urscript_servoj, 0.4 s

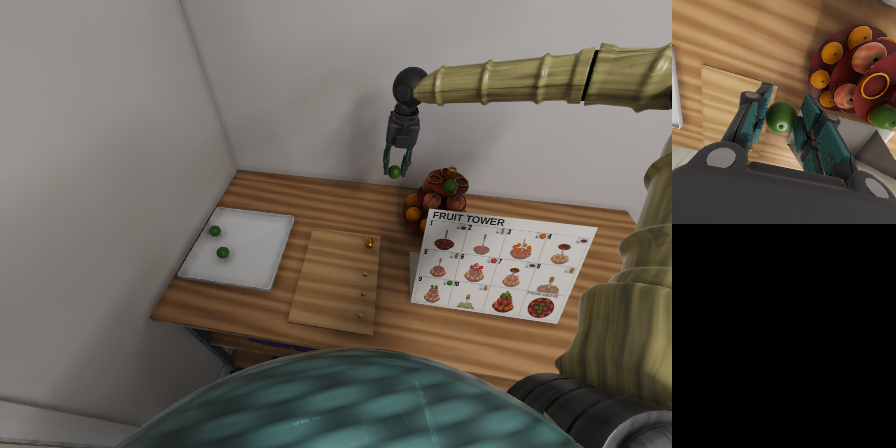R joints 117 52 53 101 104 72 63, 752 -339 287, -1 1 -100, -37 -93 0, 38. Torso joints 777. Base. Head -13 50. Camera 126 -18 822, 63 -14 -76, -22 -98 0
servoj([2.0376, 0.9143, 0.9173, 1.7625, 1.8119, 1.2589, 1.0986])
rq_move(169)
set_torso([0.777])
set_base([0.000, 0.000, 0.0000])
set_head([-0.2198, 0.8670])

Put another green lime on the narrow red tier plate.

servoj([2.0822, 1.0053, 0.8966, 1.6428, 1.8284, 1.3343, 0.8968])
rq_move(178)
set_base([0.000, 0.000, -0.0002])
